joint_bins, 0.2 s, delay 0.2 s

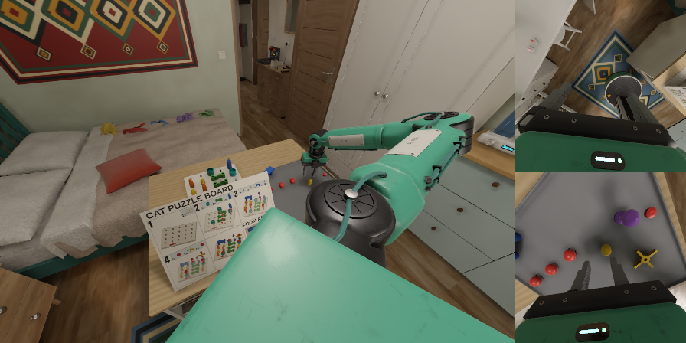R joints 82 112 -111 95 -88 60 -143, 244 -746 81, 1 1 -100, -83 -56 -1, 38. L joints 141 67 -124 99 110 -100 28, 518 460 447, 0 0 -100, 0 -100 0, 110. Torso joints 735. Base. Head -55 43. Camera 99 -69 694, 42 -60 -68, -82 -57 0

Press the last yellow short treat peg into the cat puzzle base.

128 127 126 126 129 126 127 88 128 128 128 128 128 128 128 255 128 128 128 128 128 128
